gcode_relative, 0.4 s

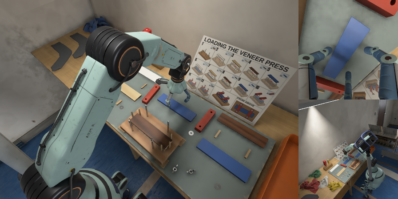R 546 -6 62, 0 0 -100, 100 -4 0, 90, tips 0 -53 146, 46 27 147, -46 27 147. Base. Camera 91 -270 741, 43 43 -79, 64 -76 -7

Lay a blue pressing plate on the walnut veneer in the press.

G91 G1 X-2.0 Y0.7 Z-13.7 A0.0 B0.0 C0.0 S89.7
